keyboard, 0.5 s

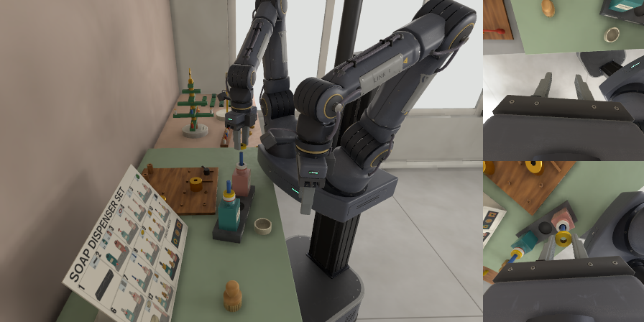R 0 446 880, 0 100 0, 61 0 79, 32. L 136 391 503, 0 100 0, 11 0 99, 46. Base. Camera 672, 0 50 86, 100 0 0

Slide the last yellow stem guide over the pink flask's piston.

R> f9 s1 x5
